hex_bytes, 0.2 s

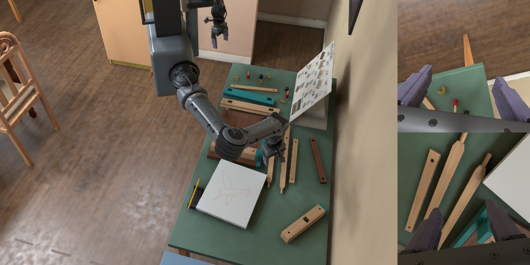R 318 1338 993, 12 99 9, -90 15 -41, 68. L 105 1293 1864, 8 100 -3, 67 -3 74, 94. Base. Camera 1464, -2 75 66, 100 2 0

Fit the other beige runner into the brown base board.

A678368508457F2AC8472800800800800800800000800800800
